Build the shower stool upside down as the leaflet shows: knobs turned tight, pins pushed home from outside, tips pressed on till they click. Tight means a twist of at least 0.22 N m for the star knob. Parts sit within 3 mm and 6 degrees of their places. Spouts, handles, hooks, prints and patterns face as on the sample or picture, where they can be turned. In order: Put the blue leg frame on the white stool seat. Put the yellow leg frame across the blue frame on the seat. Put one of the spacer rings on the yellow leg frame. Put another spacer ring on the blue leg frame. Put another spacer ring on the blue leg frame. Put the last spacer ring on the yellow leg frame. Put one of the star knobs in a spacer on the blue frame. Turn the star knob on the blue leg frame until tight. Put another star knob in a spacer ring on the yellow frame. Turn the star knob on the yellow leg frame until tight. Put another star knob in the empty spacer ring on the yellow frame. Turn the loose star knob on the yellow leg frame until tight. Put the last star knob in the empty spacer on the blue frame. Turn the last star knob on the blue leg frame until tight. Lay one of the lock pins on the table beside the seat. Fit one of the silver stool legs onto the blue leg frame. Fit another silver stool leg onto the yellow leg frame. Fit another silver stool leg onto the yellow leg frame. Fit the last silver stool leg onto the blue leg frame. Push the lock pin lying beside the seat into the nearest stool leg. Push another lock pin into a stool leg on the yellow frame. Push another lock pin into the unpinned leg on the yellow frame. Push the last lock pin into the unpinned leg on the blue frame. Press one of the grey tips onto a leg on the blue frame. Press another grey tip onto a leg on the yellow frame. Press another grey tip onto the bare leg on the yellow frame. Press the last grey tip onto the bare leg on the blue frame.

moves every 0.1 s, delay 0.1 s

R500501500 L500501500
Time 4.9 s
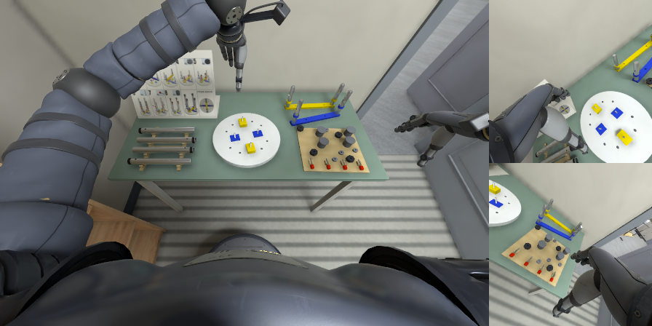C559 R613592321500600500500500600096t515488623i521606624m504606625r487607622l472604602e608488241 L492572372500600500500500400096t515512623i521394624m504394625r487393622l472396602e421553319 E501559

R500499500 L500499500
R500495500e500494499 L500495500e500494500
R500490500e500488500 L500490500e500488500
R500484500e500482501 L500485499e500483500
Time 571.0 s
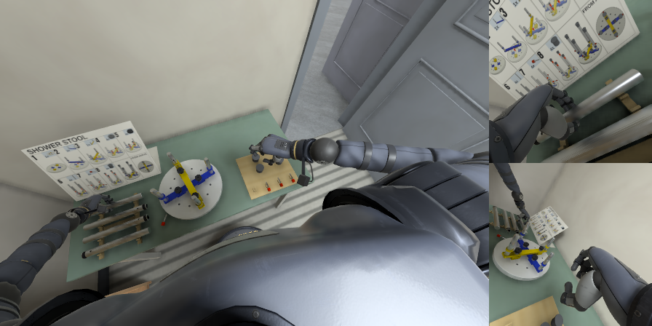C562 R510631324463591515416459535014t517526606i517567607m506544574r490540566l478539559e622577285 L335699295500600500539501408022t515472624i523435625m506434625r490460561l479461555e377599223 E480562

Li498514496l500500498
L499493501r500499497
L499479501
L502466502501499499500r500499498l500499499
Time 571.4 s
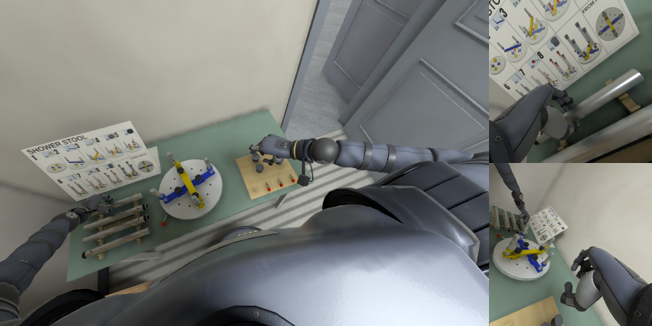C562 R510631324463591515416459535014t517526606i517567607m506544574r490540566l478539559e622577285 L335697295500600500539501408022t515472624i523435625m506434625r490459558l479461553e374594222 E480562

L507460502503499497500
L516460506505499493500e483465483
L525462511508499490500r499499499l500499499
L533466515511499488500
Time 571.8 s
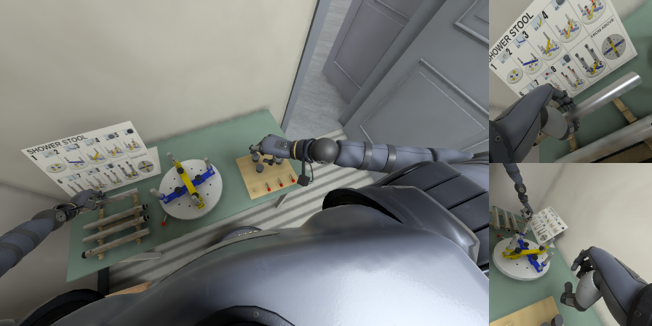C562 R510630324463591515416459535014t517526606i517567607m506544574r490540566l478539559e622577285 L339680297505600506540503408022t516472624i523434625m505435625r490459557l479460552e366579216 E480562

L537471517513499486500
L539474519514499485500t502474490i499515495r500499499l500499499
L539475520514500485500
L539475520513500485500
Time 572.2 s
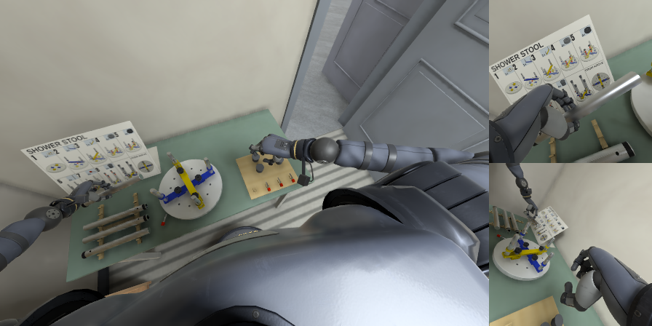C562 R510630324463591515416459535014t517526606i517567607m506544574r490540566l478539559e622577285 L353668304522595522543511410022t515472624i523434625m505435625r490458556l478459551e366578210 E480562

L540476520513499485500
L541478521513498484500
L543481522513498484500
L545485524512498484500
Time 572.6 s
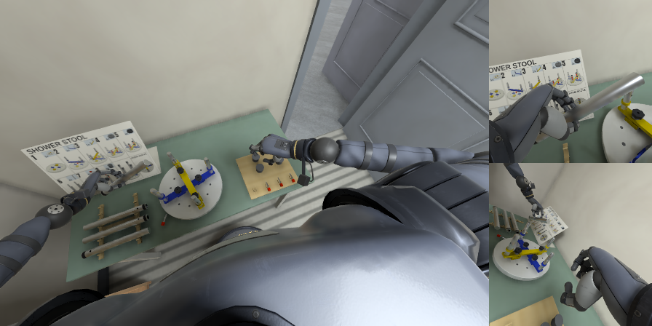C562 R510630324463591515416459535014t517526606i517567607m506544574r490540566l478539559e622577285 L373656315543580542548519414022t515472624i524435625m506434625r490457556l478458551e372589204 E480562

L546490525510498484500
L548494526508498483500
L549496525506499483500
L549492522506499483500
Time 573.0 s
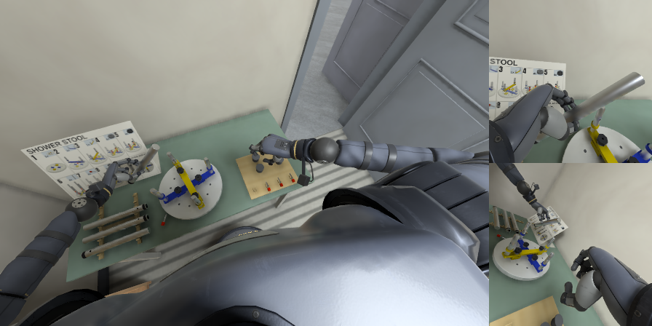C562 R510630324463591515416460535014t517526606i517567607m506544574r490540566l478539559e622577285 L394651327558561553555519419022t515472624i524435625m506434625r490457556l478458551e380601208 E480562

L549486518506500484500
L548480513505501484500
L547475509505502484500
L545471507505502485500
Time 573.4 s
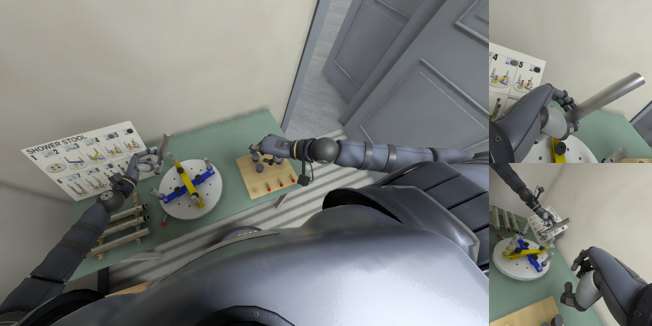C562 R510630324463591515416459535014t517526606i517567607m506544574r490540566l478539559e622577285 L415644334571541557558512419022t515472624i524435625m506434625r490457556l478458551e385608211 E480562

L545469505505502485500
L544467504505502485500
L543467503505503486500
L543468504506503486500e516514508
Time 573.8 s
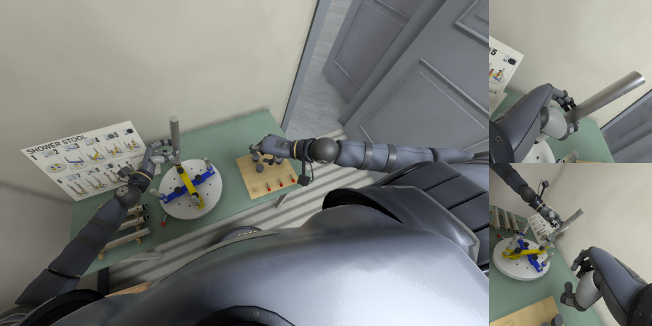C562 R510630324463591515416459535014t517526606i517567607m506544574r490540566l478539559e622577285 L434629336579520557558505418022t515472624i524435625m506434625r490457556l478458551e388611214 E480562

L544471504506503485500e524520508
L535484503504502488500e528521504
L520505501502501493500
R500501500 L508516500
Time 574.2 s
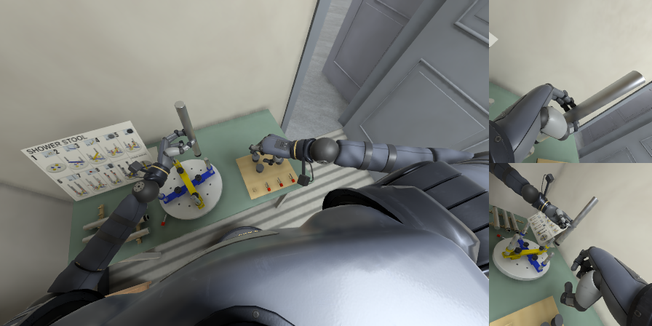C562 R510631324463591515416459535014t517526606i517567607m506544574r490540566l478539559e622577285 L450619338583501555555500417022t515472624i524435625m506434625r490457556l478458551e399620216 E480562

hold
Lt504473490
L499501500
hold
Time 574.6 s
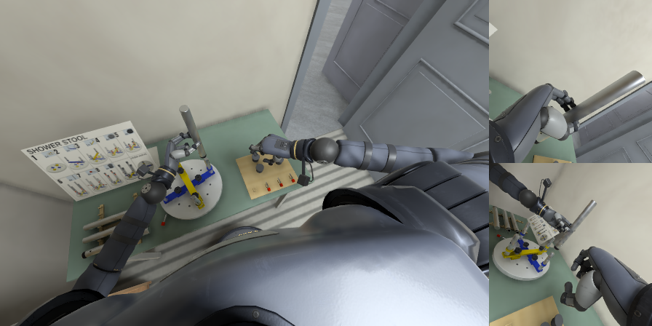C562 R510631325463591515416459535014t517526606i517567607m506544574r490540566l478539559e622577285 L451622338583500555555500417022t515472624i524435625m506434625r490457556l478458551e403622215 E480562

hold
hold
hold
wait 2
L500502500500501500500
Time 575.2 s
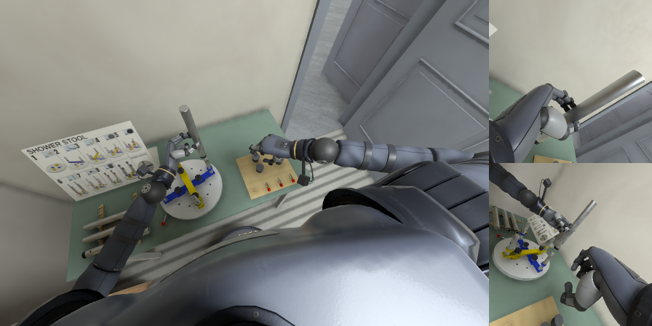C562 R510631325463591515416459535014t517526606i517567607m506544574r490540566l478539559e622577285 L451622338583500555555500417022t515472624i524435625m506434625r490457556l478458551e403622215 E480562

L501504501500503500500
L500506501500503499500
L500507501500503499500
L501508500500504500500
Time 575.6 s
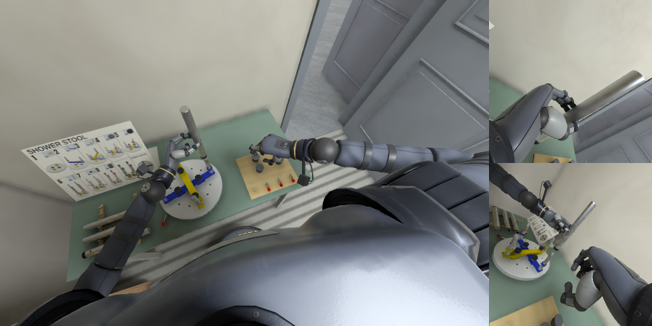C562 R510631324463591515416459535014t517526606i517567607m506544574r490540566l478539559e622577285 L452624338586499552552500414022t515472624i524435625m506434625r490457556l478458551e404622216 E480562

L500507501500504500500
L500506501500503499500
L500506500500503499500
L501507500500503499500
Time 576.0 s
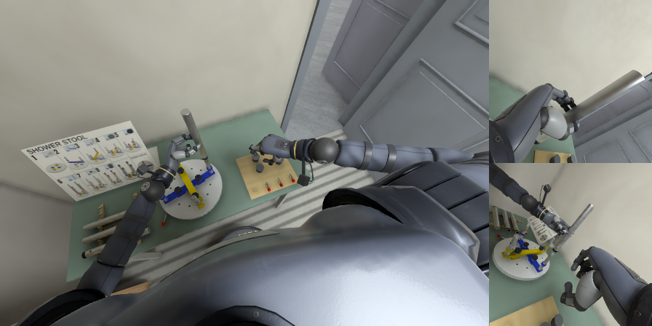C562 R510631324463591515416459535014t517526606i517567607m506544574r490540566l478539559e622577285 L452627338588499547547499412022t515472624i524435625m506434625r490457556l478458551e405623217 E480562

L500507500500503500500
L500506501500503500500
L500506501
L500507500
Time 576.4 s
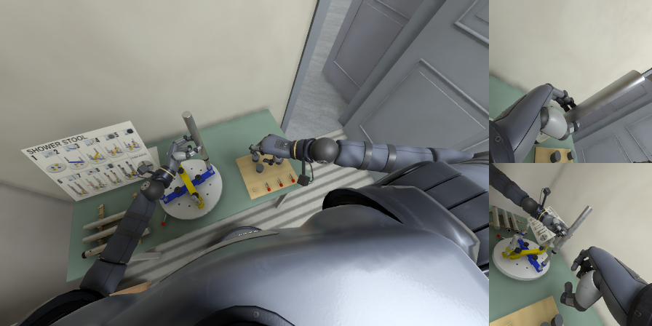C562 R510631324463591515416459535014t517526606i517567607m506544574r490540566l478539559e622577285 L452629339590498544544499410022t515472624i524435625m506434625r490457556l478458551e407624218 E480562

L500507499e499500501
L500507499e499500501
L500507500e502501501
L500506500e504502500
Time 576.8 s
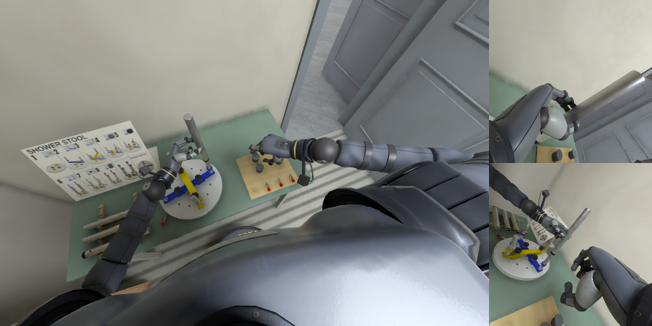C562 R510630325463591515416459535014t517526606i517567607m506544574r490540566l478539559e622577285 L452632339590499544544499410022t515472624i524435625m506434625r490457556l478458551e407624218 E480562

L500504500e502501500
hold
Lt505473491i497515495
hold
L500503500
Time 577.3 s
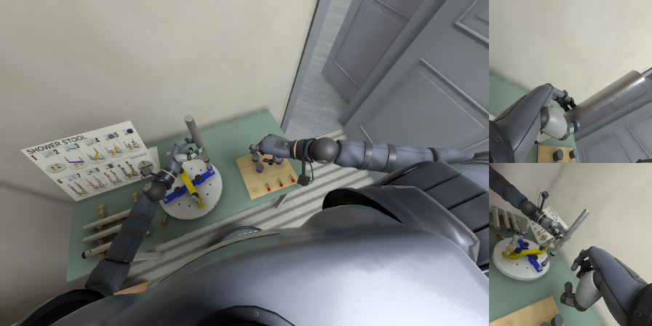C562 R510630325463591515416459535014t517526606i517567607m506544574r490540566l478539559e622577285 L452633339590499544544499410022t515472624i523435625m506434625r490457556l478458551e408624218 E480562

L500512500
L500522499499501500500
L501528499
L500529500
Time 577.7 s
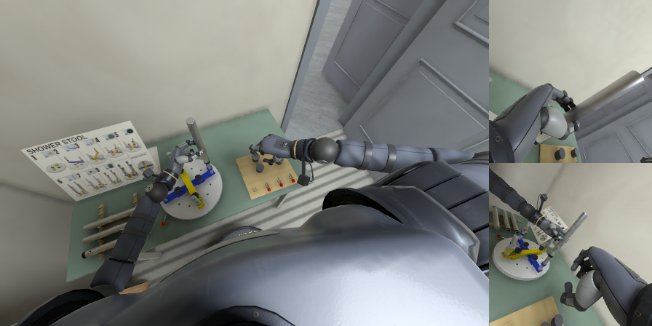C562 R510630325463591515416459535014t517526606i517567607m506544574r490540566l478539559e622577285 L452639339590499543543499410022t515472624i523435625m505435625r490457556l478458551e413627219 E480562

L500528500
L500525500499500499500
L500518500
L500511500
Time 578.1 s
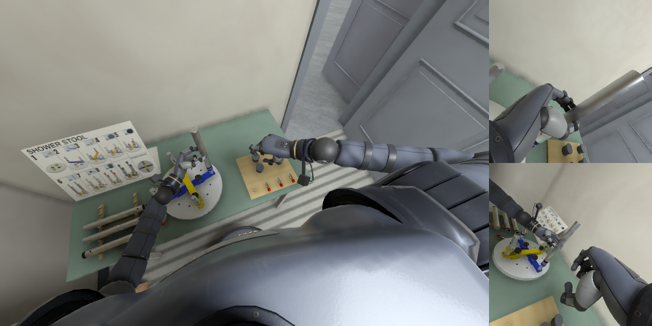C562 R510630324463591515416459535014t517526606i517567607m506544574r490540566l478539559e622577285 L452649339590498543543498410022t515472624i523435625m505435625r490457556l478458551e419629220 E480562

L500505500
Lt504473490m500512496
hold
hold
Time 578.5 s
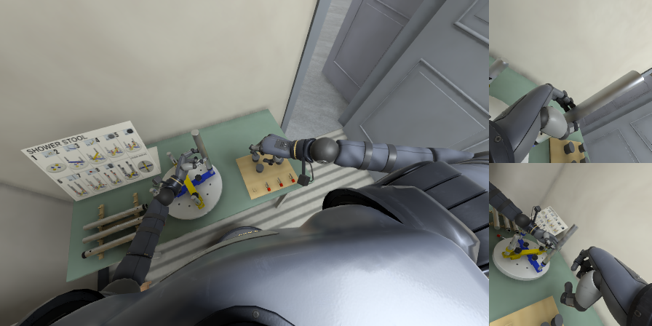C562 R510630325463591515416459535014t517526606i517567607m506544574r490540566l478539559e622577285 L452651339590498543543498410022t515472624i523435625m506435625r490457556l478458551e421629221 E480562

Lt503480494i499510497m500508497
L499501499t501494499i500503499m500503499
Lt500501500i500499500m500499500
Lt500502500i500498500m500498500
Lt500503500i500497500m500497500
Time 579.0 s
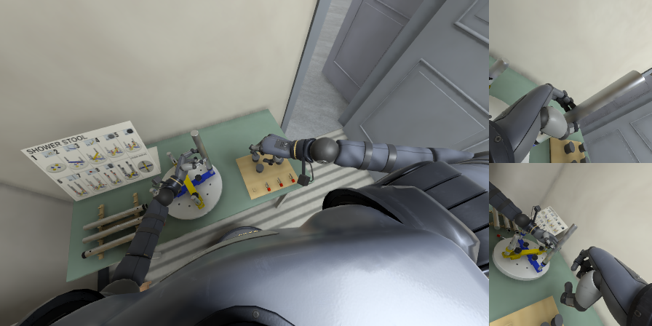C562 R510630325463591515416459535014t517526606i517567607m506544574r490540566l478539559e622577285 L452651338590498543543498410026t515474625i523434625m506433625r490457556l478458551e420629221 E480562

Lt500505500i500496500m500496500
Lt500509500i500491500m500491500r500503503l500501501
Lt500507500m500493500r500502506l501502505
Lr500501505l501503505
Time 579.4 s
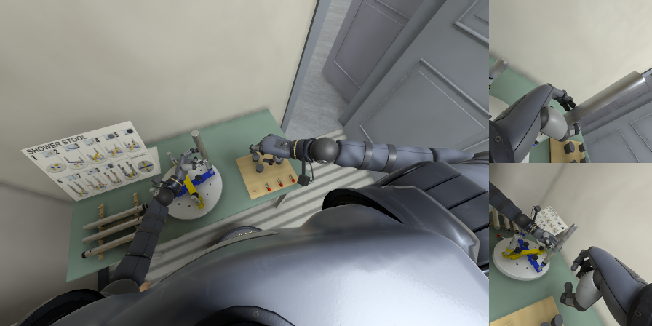C562 R510630325463591515416459535014t517526606i517567607m506544574r490540566l478539559e622577285 L452651338590498543543498410039t515481625i523427625m506427625r490459557l478459551e420629221 E480562

Lt500501500i501499500r500500503l501501506
Li501500500r500500502
Lr500500502
Lr500500502l500500502
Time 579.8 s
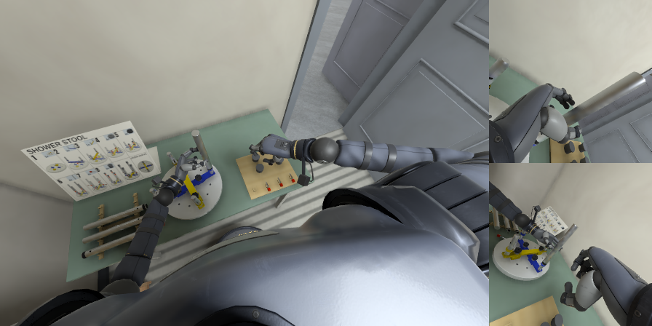C562 R510630325463591515416459535014t517526606i517567607m506544574r490540566l478539559e622577285 L452651338590498543543498410044t515483625i524424625m506424625r490460562l479461558e420629221 E480562

Lr500500502
Lr500500502
Lr500500502
hold
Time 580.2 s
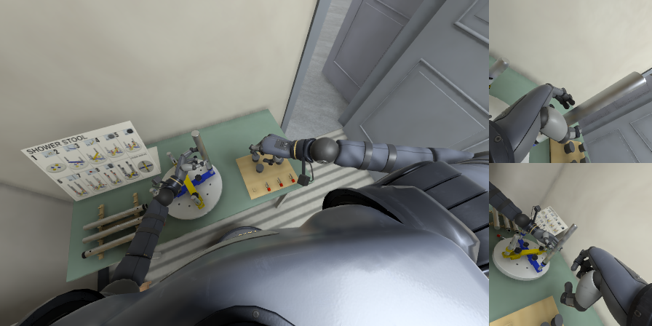C562 R510630325463591515416459535014t517526606i517567607m506544574r490540566l478539559e622577285 L452651338590498543543498410044t515483625i524424625m506424625r490460565l478461559e420629221 E480562

hold
hold
L491492496t500498500
L482482491t501491499i499504500m500504499r500500499
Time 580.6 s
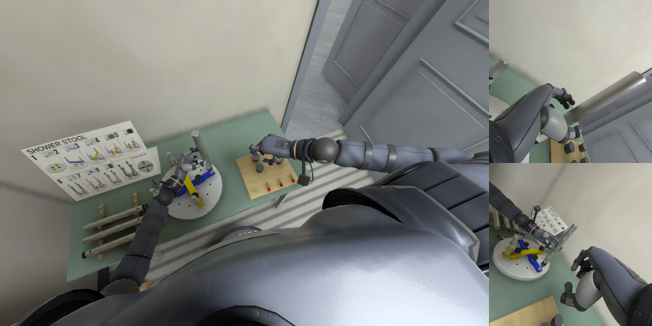C562 R510630325463591515416459535014t517526606i517567607m506544574r490540566l478539559e622577285 L452651338590498543543497410044t515483625i524424625m506424625r490460566l478461559e419629220 E480562

L473475485500500502500t500497500i500503500m500503500r500500501
L469474478499500504500t501491498i500505499m500505499r500500499e461482474
L470484467497500509500t500502500i500501500m500500501r500500501e456476466
L475496459495501513500
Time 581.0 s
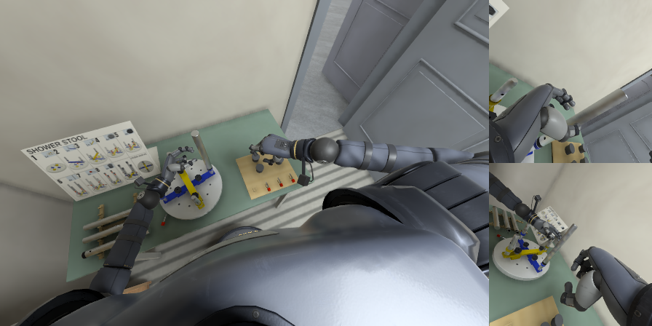C562 R510631324462591515416459535014t517526606i517567607m506544574r490540566l478539559e622577285 L442642332590502543543498410035t515477624i524427625m506428625r490460566l478461559e408624213 E480562

L478503455493501516500
L479505455493501517500
L479507457493501517500
L478508460493501516500
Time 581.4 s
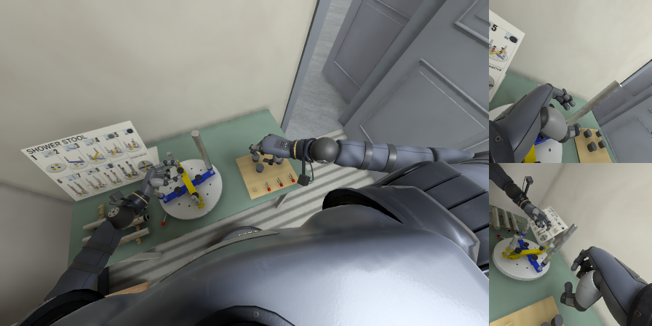C562 R510630325462591515416459535014t517526606i517567607m506544574r490540566l478539559e622576285 L431642311587529541543499410037t515479624i523428625m506427626r490460566l478461559e388605193 E480562

L477509463493501516500
L477510466493501517500
L475511469493501517500
L474512473493501517500
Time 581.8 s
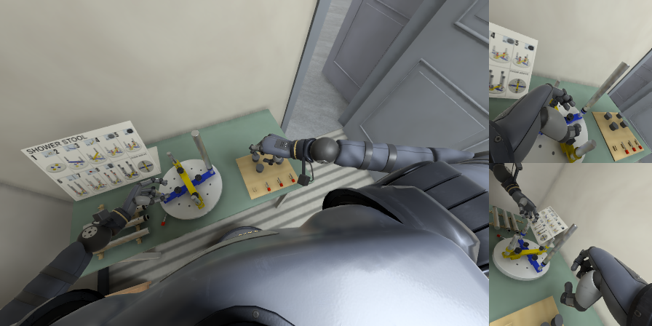C562 R510630325462591515416459535014t517526606i517567607m506544574r490540566l478539559e622576285 L420647295577554535542500409037t515479624i523428625m506427626r490460566l478461559e377587186 E480562

L473514477493501517500
L473516480493501517500
L471517484493501517500
L469518487493501517500
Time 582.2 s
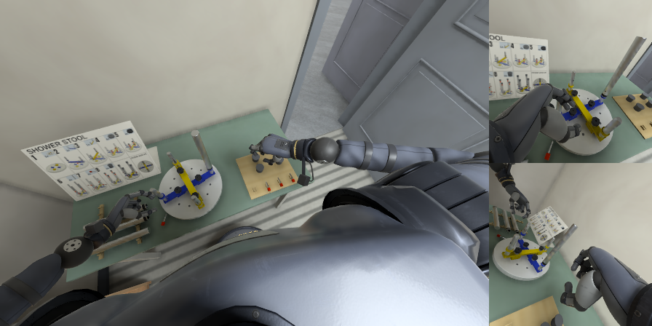C562 R510630325463591516416459535014t517526606i517567607m506544574r490540566l478539559e622577285 L410652286563572529541500409037t515479624i523428625m506427626r490460566l478461559e370573188 E480562

L467519490493500516500
L469520491493501516500
L469521494493501516500
L467523497493501517500
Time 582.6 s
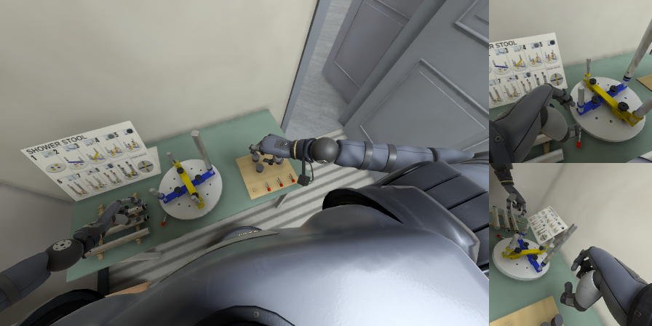C562 R510630325463591515416459535014t517526606i517567607m506544574r490540566l478539559e622577285 L394661281542589519540501408037t515479624i523428625m506427626r490460566l478461559e365564196 E480562

L470522500493501515500
L474519501494501513500
L476517503495501512500
L474519503495500513500
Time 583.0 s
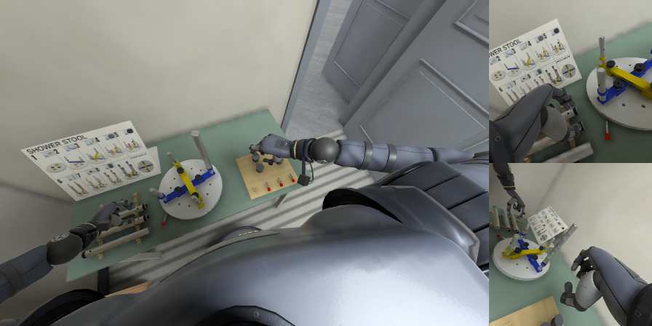C562 R510630325463591516416459535014t517526606i517567607m506544574r490540566l478539559e622577285 L381670281523597510539501408037t515479624i523428625m506427626r490460566l478461559e363565204 E480562

L470522504494500515500
L472521504494501514500e497500533
L477516505495501510500e498499529
L487510502497500506500e499498517
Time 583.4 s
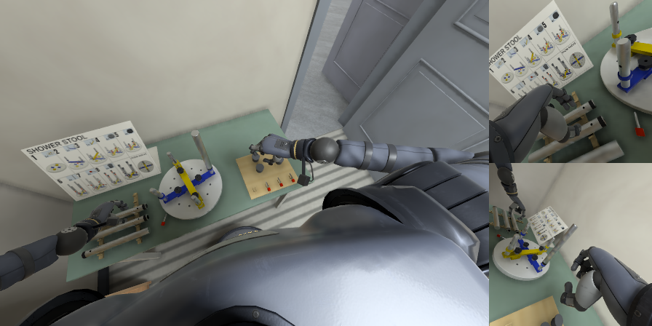C562 R510630325463591516416459535014t517526606i517567607m506544574r490540566l478539559e622577285 L368678282503600502538501407037t515479624i523428625m506427626r490460566l478461559e362565216 E480562

hold
hold
L501501499
L500502500
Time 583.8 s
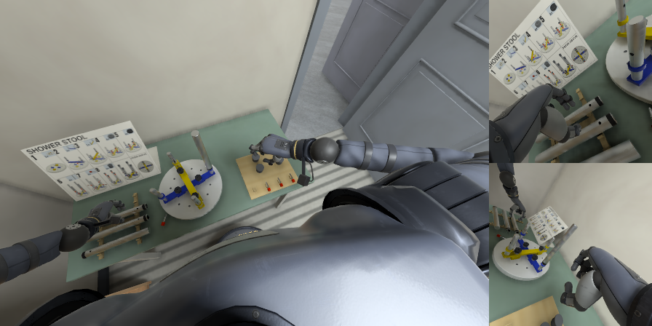C562 R510630325463591515416459535014t517526606i517567607m506544574r490540566l478539559e622577285 L366680282500600500538500407037t515479624i523428625m506427626r490460566l478461559e362565218 E480562

hold
hold
hold
L489504500
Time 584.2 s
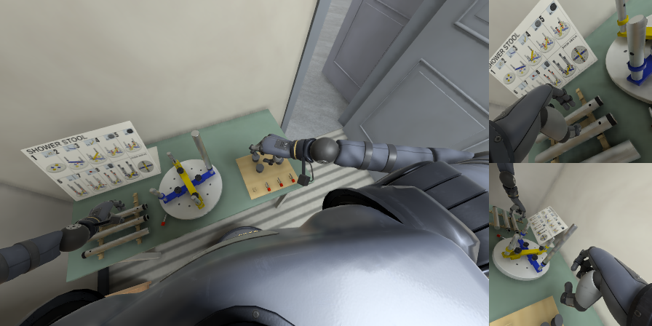C562 R510630324463591515416459535014t517526606i517567607m506544574r490540566l478539559e622577285 L366680282500600500538500407037t515479624i523428625m506427626r490460566l478461559e362565218 E480562

L477508500
L468511501
L464514502
L468518502
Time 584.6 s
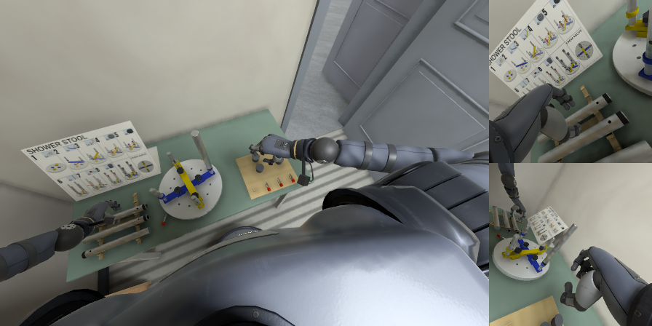C562 R510630325463591516416459535014t517526606i517567607m506544574r490540566l478539559e622577285 L356683283500600500538500407037t515479624i523428625m506427626r490460566l478461559e363569219 E480562

L476523501
L487524500
L495524499
L499521500
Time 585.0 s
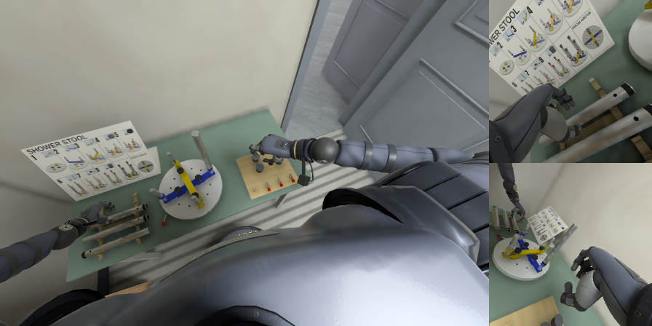C562 R510630325463591515416459535014t517526606i517567607m506544574r490540566l478539559e622577285 L347692283500600500538500407037t515479624i523428625m506427626r490460566l478461559e366579219 E480562

L500519500
L500512499
hold
hold
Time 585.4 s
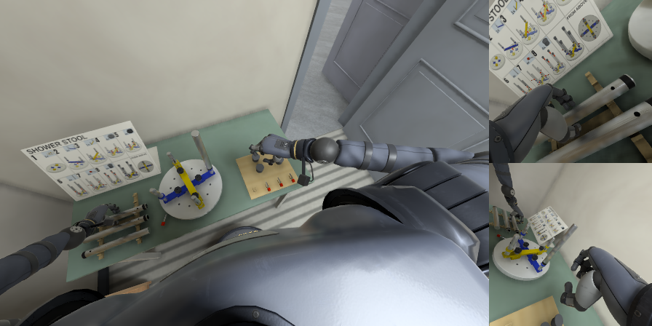C562 R510630324463591515416460535014t517526606i517567607m506544574r490540566l478539559e622577285 L347699283500600500538500407037t515479624i523428625m506427626r490460566l478461559e368584219 E480562

hold
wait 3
Lt500496500i500505500m500506499
hold
Lt500496500i500505500m500505500
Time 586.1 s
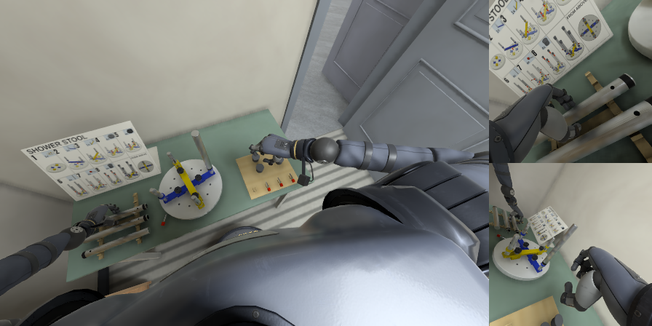C562 R510630325463591515416459535014t517526606i517567607m506544574r490540566l478539559e622577285 L347698283500600500538500407033t515478624i523430625m506430625r490460566l478461559e368584219 E480562

Lt500496500i500505500m500504500
Li500505500m500504500
Lt500497500i501500500m501500500
Lt500496499i500503499m500502499
Lt501485496i499508497m500507497r500500497l501500498
Lt502475492i498514496m499513495
Lt502474491i498515496m499514495r500500497l501500497
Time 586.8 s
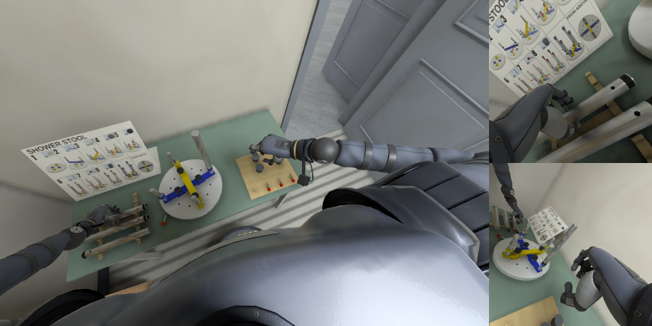C562 R510630325463591515416459535014t517526606i517567607m506544574r490540566l478539559e622577285 L347698283500600500538500407023t515473624i524434625m506434625r490460565l479461558e368584219 E480562

L500501500t502474491r500500497
Lr500500497l500500498
Li498515495r500500497l500500498
Lt503474490r500500497l500499498
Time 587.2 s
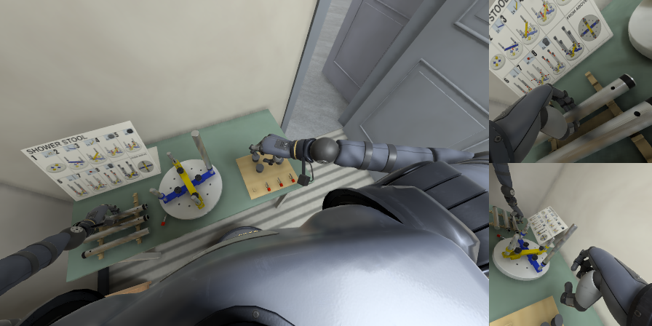C562 R510630325463591515416459535014t517526606i517567607m506544574r490540566l478539559e622577285 L347698283500600500538500407022t515472624i524435626m506435625r490460561l479461555e368584219 E480562

hold
Lr500499497l500499498
L500499500
L500487500500501500500
L500473501t503474491r500499499l500499498
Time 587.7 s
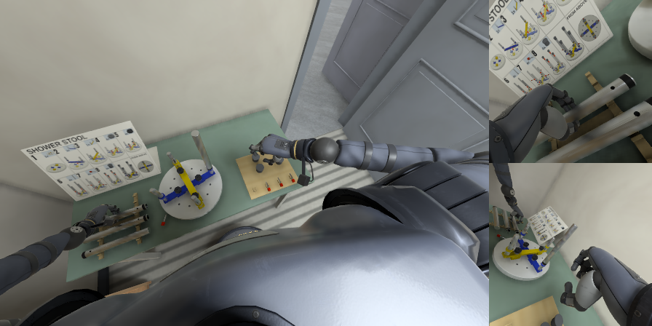C562 R510630325463591515416460535014t517526606i517567607m506544574r490540566l478539559e622577285 L347696283500600500537500407022t515472624i524435625m506435625r490459557l479459552e367582219 E480562

L500465501501505499500
L503466503502510497500
L504477503502512496500m500513494r499499499
L503490503501511496500
